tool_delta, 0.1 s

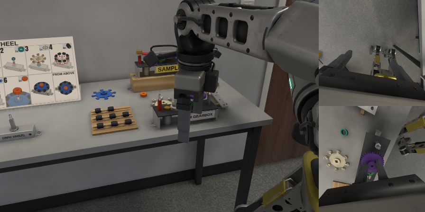R 144 419 934, 0 100 0, 71 0 -70, 25. L 66 285 481, 0 100 0, 34 0 94, 110. Base. Camera 542, 0 46 89, 100 0 0

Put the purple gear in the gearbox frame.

R500500511500500500475 L500500500 B500500500
